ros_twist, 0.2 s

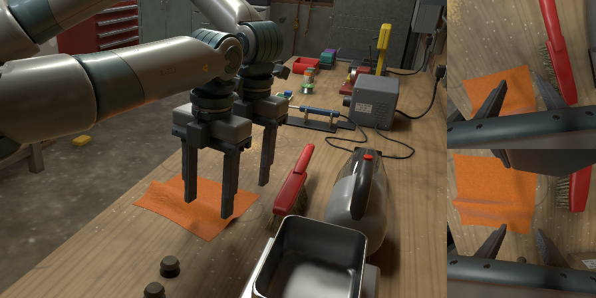R 609 233 60, 0 0 -100, 97 -23 0, 69. L 635 365 62, -1 0 -100, 97 -23 -1, 68. Camera 844 -325 450, -32 85 -43, 93 37 4

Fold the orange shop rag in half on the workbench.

right_twist: {linear: {x: -0.001, y: -0.003, z: -0.012}, angular: {x: 0.01, y: 0.01, z: 0.06}}
right_gripper: {position: 0.069}
left_twist: {linear: {x: -0.002, y: 0.002, z: -0.015}, angular: {x: 0.00, y: 0.00, z: 0.03}}
left_gripper: {position: 0.068}
